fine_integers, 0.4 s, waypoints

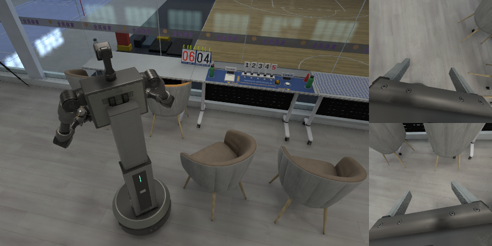R 469 -233 965, 60 -21 -77, -34 -94 0, 100. L 436 226 965, 48 28 -83, 50 -87 0, 100. Base. Camera -1258 187 2269, 66 -35 -67, -47 -88 0
46855,-23334,96454,28115,-4947,10055,10032,43613,22575,96498,-27757,-7391,-8385,9993,0,0,0

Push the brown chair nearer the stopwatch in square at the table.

46653,-23306,96478,28182,-4909,9991,10032,43430,22590,96527,-27785,-7404,-8293,9993,-6702,-203,622
